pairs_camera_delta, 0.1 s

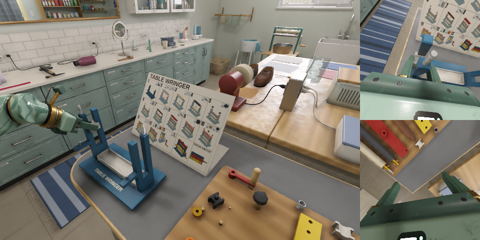R 516 62 329, 0 84 54, -36 -50 79, 110. L -319 19 627, 44 23 87, 81 31 -49, 31. Base. Head 8 33. Camera 520, 0 -84 -55

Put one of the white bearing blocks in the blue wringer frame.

R: position x=+0 y=+0 z=+1 | L: position x=+4 y=+30 z=+24 rotation rx=-0.1 ry=-0.2 rz=+0.2 grip=-2
